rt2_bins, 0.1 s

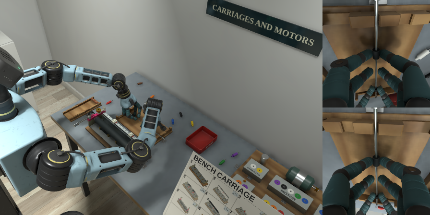R 613 -56 38, 17 30 -94, -98 -1 -18, 9, tips 19 -12 132, 19 13 132, -19 11 131, -19 -11 131. L 613 63 37, 17 -29 -94, 98 1 17, 9, tips 19 12 132, 19 -13 131, -19 -13 131, -19 11 131. Base. Camera -55 -773 1039, 54 52 -66, 71 -70 3

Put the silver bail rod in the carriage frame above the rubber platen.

0 128 128 128 128 128 128 234 128 128 128 128 128 128 128 127 128 128 129 128 128 128 128 128 128 128 231 128 129 128 128 128 128 128 129 128 128 127 128 128 128 128
